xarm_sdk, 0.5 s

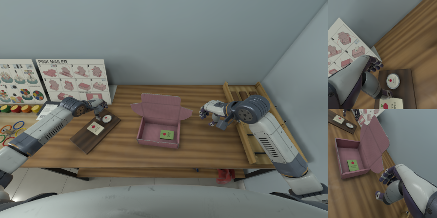R 435 -199 1002, 0 0 -100, 83 56 0, 29, tips 16 25 124, 21 69 125, 4 69 125, -13 69 122, -28 71 109. L 560 361 878, 0 0 -100, -100 9 0, 75, tips 15 -2 124, 21 -92 126, 4 -92 125, -12 -92 122, -27 -92 108. Base. Head 0 54. Camera 123 0 1527, 58 0 -81, 0 -100 0
right.set_servo_cartesian([434.6, -199.0, 1002.3, 180.0, -0.2, 124.2])
right.set_gripper_position(259)
right.move_thumb(15.6, 24.5, 124.2)
right.move_index(21.1, 68.8, 125.2)
right.move_middle(3.9, 68.8, 125.3)
right.move_ring(-12.7, 68.9, 121.6)
right.move_little(-27.7, 71.4, 109.3)
left.set_servo_cartesian([560.4, 360.6, 878.3, 179.9, -0.2, -95.4])
left.set_gripper_position(663)
left.move_thumb(14.6, -1.8, 124.4)
left.move_index(21.1, -91.5, 125.6)
left.move_middle(3.8, -91.7, 125.3)
left.move_ring(-12.5, -91.7, 121.6)
left.move_little(-27.4, -92.2, 108.1)
base.move(0.0, 0.0, 0.0)
head.move(-0.1, 54.5)

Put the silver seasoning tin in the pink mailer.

right.set_servo_cartesian([434.6, -199.1, 1002.3, 180.0, -0.2, 124.2])
right.set_gripper_position(261)
right.move_thumb(15.5, 24.7, 124.1)
right.move_index(21.1, 69.5, 125.3)
right.move_ring(-12.6, 68.4, 121.6)
right.move_little(-27.7, 71.0, 109.3)
left.set_servo_cartesian([560.9, 359.1, 836.7, 179.9, -0.1, -95.3])
left.set_gripper_position(664)
left.move_thumb(14.7, -1.5, 124.3)
left.move_middle(3.8, -91.7, 125.4)
left.move_ring(-12.4, -91.2, 121.7)
left.move_little(-27.7, -93.4, 108.1)
head.move(-0.2, 54.4)
